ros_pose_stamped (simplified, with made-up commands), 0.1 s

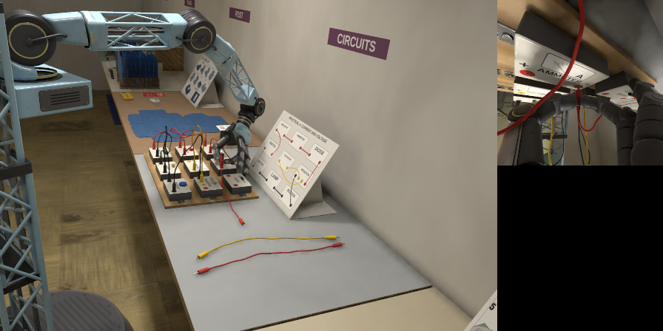R 693 -166 69, -70 -11 -71, 12 -99 3, 4, tips 0 -17 159, 30 95 176, 0 10 161, -30 95 176. Base. Camera -431 -1201 712, 72 58 -39, 65 -75 8
pose: {position: {x: 0.6926, y: -0.1658, z: 0.0688}, orientation: {x: 0.923, y: 0.048, z: -0.380, w: 0.038}}
gripper: {position: 0.0036}
thumb: {thumb_x: 0.0000, thumb_y: -0.0169, thumb_z: 0.1586}
index: {index_x: 0.0303, index_y: 0.0946, index_z: 0.1760}
middle: {middle_x: 0.0000, middle_y: 0.0100, middle_z: 0.1612}
ring: {ring_x: -0.0303, ring_y: 0.0945, ring_z: 0.1761}
base: {forward: 0.0000, left: 0.0000, turn_left: 0.000}

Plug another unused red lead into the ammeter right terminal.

pose: {position: {x: 0.6927, y: -0.1658, z: 0.0657}, orientation: {x: 0.923, y: 0.048, z: -0.380, w: 0.038}}
gripper: {position: 0.0000}
thumb: {thumb_x: 0.0000, thumb_y: 0.0011, thumb_z: 0.1476}
index: {index_x: 0.0303, index_y: 0.0941, index_z: 0.1764}
middle: {middle_x: 0.0000, middle_y: -0.0170, middle_z: 0.1412}
ring: {ring_x: -0.0303, ring_y: 0.0941, ring_z: 0.1760}
